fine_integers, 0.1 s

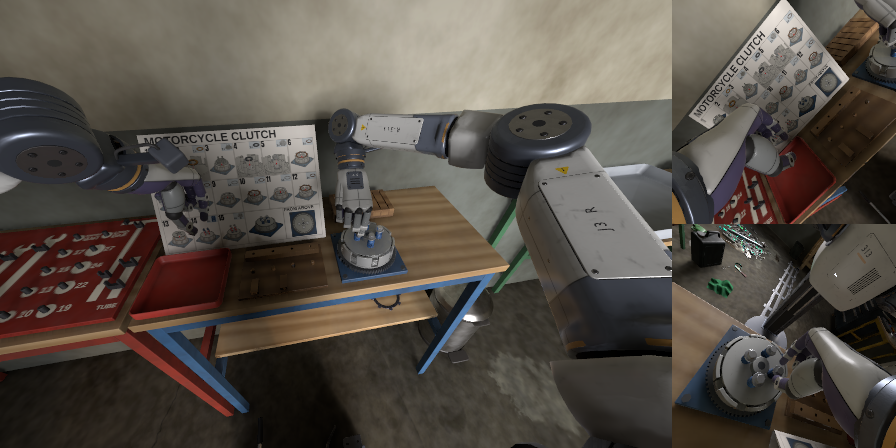R 533 -139 937, -1 2 -100, -100 7 1, 9, tips 15 30 125, 15 64 125, 7 43 74, -9 40 66, -21 40 59. L 498 176 1033, 0 0 -100, -97 26 0, 11, tips 15 -28 124, 15 -66 126, 7 -43 74, -10 -40 66, -22 -39 59. Base. Camera 133 -15 1307, 74 -13 -65, -18 -98 0
53323,-13921,93670,-21344,22970,240,890,1505,2970,12458,1527,6397,12536,671,4323,7394,-945,4024,6557,-2099,3954,5944,49758,17650,103270,-19099,24909,6,1132,1503,-2829,12419,1537,-6582,12572,668,-4340,7385,-969,-4040,6588,-2159,-3890,5948,0,0,0

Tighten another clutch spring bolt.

53327,-13943,93670,-26390,17040,66,815,1535,2970,12452,1542,6434,12530,666,4329,7411,-942,4027,6509,-2081,3954,5959,49735,17656,103274,-19099,24914,-9,1155,1503,-2836,12421,1525,-6559,12569,664,-4347,7402,-971,-4040,6599,-2068,-3891,5958,5,1,0
